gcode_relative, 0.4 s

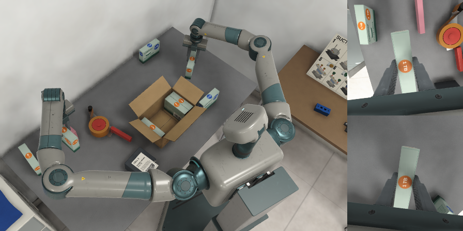R 760 -261 162, 0 -1 -100, -68 -73 1, 35. L 569 547 273, -1 6 -100, 36 -93 -6, 35. Base. Camera -206 537 1574, 41 -31 -86, -48 -87 8

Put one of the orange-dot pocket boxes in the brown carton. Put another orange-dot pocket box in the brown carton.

T1 G91 G1 X-25.3 Y24.2 Z32.0 A-0.3 B0.5 C16.3 S0.3
T2 G91 G1 X-20.1 Y-90.0 Z7.2 A1.4 B0.7 C0.1 S0.0
